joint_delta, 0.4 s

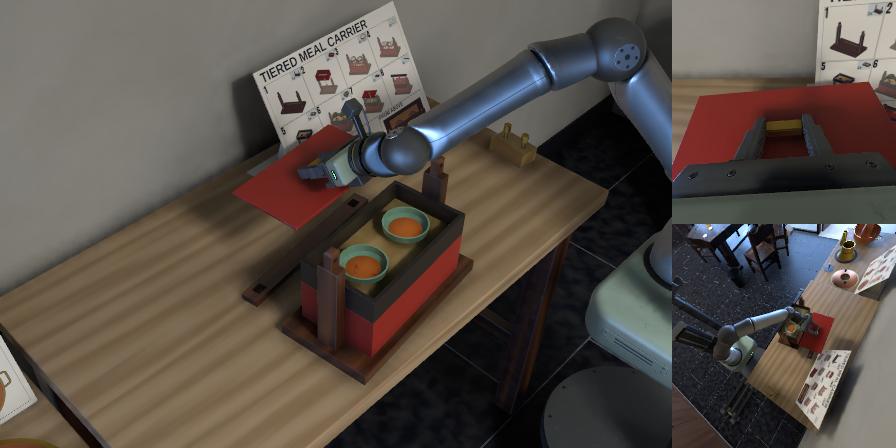R joints -34 36 28 85 95 -50 98, 574 483 975, 83 11 -54, 13 -99 0, 44. Torso joints 384. Base. Camera -253 1241 1849, 53 -52 -67, -69 -72 1

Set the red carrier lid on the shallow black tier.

R465472513530513458524490 B500500500
